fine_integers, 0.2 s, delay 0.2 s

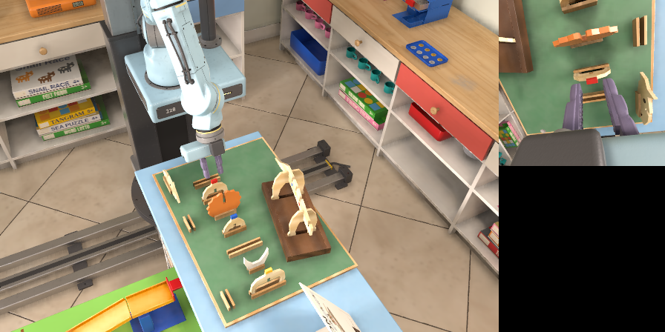R 547 -40 118, 34 1 -94, 1 -100 0, 25. Camera 1331 -326 1021, -61 29 -73, 43 90 0
54731,-3960,11768,-30903,-107,-5334,2500

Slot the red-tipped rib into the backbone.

54863,-4214,9600,-30925,-58,-5315,2500
